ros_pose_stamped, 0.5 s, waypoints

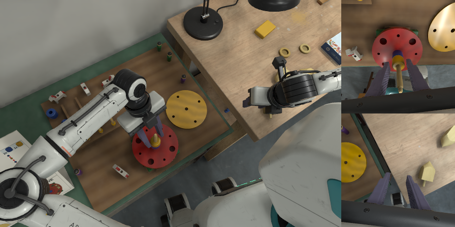R 367 -169 153, 24 -9 -97, -34 -94 0, 42. L 359 181 128, -30 -13 -94, 40 -91 0, 43. Base. Camera 177 234 871, 31 -17 -94, -31 -95 7
right_pose: {position: {x: 0.3674, y: -0.1687, z: 0.1532}, orientation: {x: 0.977, y: -0.169, z: 0.128, w: 0.022}}
right_gripper: {position: 0.0421}
left_pose: {position: {x: 0.3588, y: 0.1809, z: 0.1276}, orientation: {x: 0.965, y: 0.204, z: -0.163, w: 0.035}}
left_gripper: {position: 0.0426}
base: {forward: 0.0000, left: 0.0000, turn_left: 0.000}

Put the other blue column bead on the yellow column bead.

right_pose: {position: {x: 0.3673, y: -0.1688, z: 0.1532}, orientation: {x: 0.977, y: -0.169, z: 0.128, w: 0.022}}
left_pose: {position: {x: 0.4560, y: 0.2392, z: 0.1595}, orientation: {x: 0.986, y: -0.033, z: -0.165, w: -0.006}}
